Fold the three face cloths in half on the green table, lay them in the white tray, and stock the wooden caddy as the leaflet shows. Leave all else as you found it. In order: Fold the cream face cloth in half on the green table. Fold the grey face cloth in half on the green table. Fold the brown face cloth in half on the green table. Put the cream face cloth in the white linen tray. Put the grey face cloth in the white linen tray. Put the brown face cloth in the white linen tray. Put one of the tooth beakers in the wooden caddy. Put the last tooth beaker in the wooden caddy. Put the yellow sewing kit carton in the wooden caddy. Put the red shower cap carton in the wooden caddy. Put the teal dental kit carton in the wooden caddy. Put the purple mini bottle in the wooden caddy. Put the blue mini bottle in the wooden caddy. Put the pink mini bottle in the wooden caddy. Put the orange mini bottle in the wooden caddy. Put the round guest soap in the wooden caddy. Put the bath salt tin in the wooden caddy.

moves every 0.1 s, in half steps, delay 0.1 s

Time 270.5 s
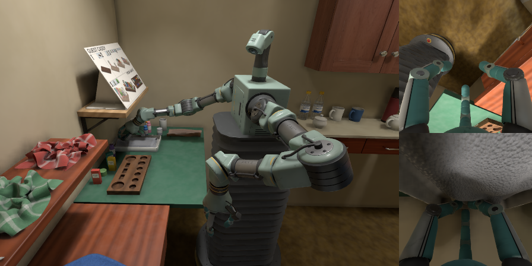C525 R380667578431573499465466413013t500485647i512507646m488507647e490613587 L524652393500600500457500410060t500538646i533481646m467481646e576563355

R505500464
R505500464
R503500463i501501501
R503498463
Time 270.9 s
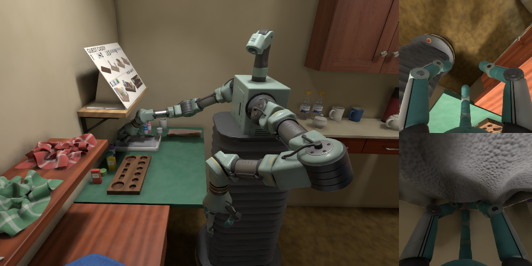C525 R380668572431573499465466413012t500485647i512507646m488507647e490614585 L524652393500600500457500410060t500538646i533481646m467481646e576563355

R503498463i502502501
R504496466
R507490472
R511484479
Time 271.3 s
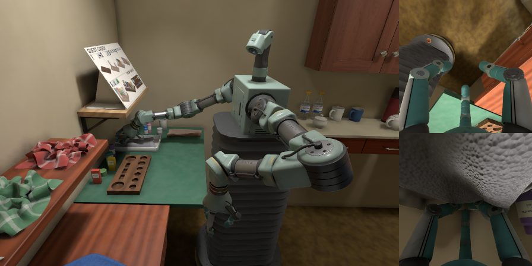C525 R380668565432573499465466413012t500485647i511507646m488507647e489616582 L524652393500600500457500410060t500538646i533481646m467481646e576563355

R515476488i503502501
R520470496i504502501
R521466504
R521466506
